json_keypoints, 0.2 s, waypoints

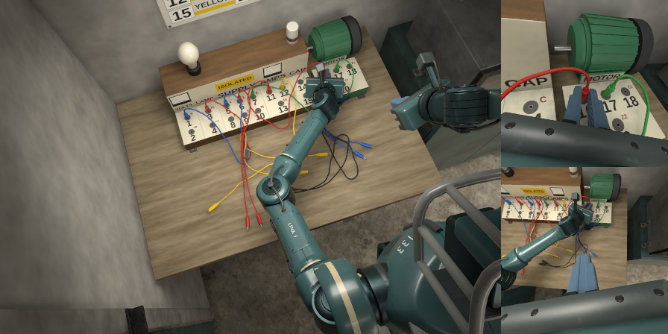R 398 -41 1261, 54 8 -84, 26 -96 7, 0. L 709 -25 930, 79 -33 -51, -38 -92 1, 11. Base. Camera 80 329 2051, 34 -3 -94, -30 -95 -8
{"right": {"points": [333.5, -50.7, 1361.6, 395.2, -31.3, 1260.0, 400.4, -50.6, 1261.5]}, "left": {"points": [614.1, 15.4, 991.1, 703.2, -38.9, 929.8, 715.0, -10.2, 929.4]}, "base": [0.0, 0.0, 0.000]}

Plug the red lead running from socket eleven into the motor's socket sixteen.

{"right": {"points": [336.3, -50.4, 1361.0, 397.8, -31.2, 1259.2, 403.1, -50.7, 1260.7]}, "left": {"points": [621.6, 15.1, 985.4, 707.5, -30.8, 914.6, 714.9, -12.2, 914.4]}, "base": [-0.2, 0.2, 0.000]}
